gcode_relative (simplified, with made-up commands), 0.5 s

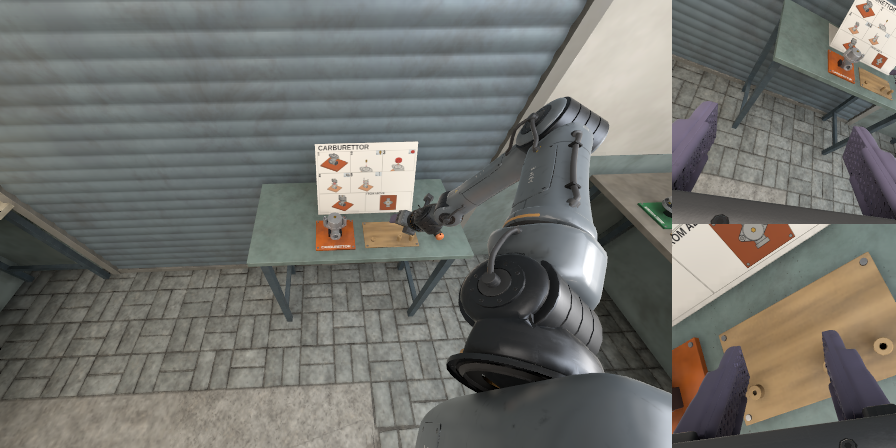R 217 -710 113, 39 -47 -79, -92 -23 -32, 56. L 546 244 499, 24 -82 -53, -85 -44 30, 94. Base. Head -65 52. Camera 191 -68 862, 26 -56 -79, -91 -42 0

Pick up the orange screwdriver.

T1 G91 G1 X-104.9 Y-42.7 Z-25.6 A-20.2 B3.6 C12.9 S55.9
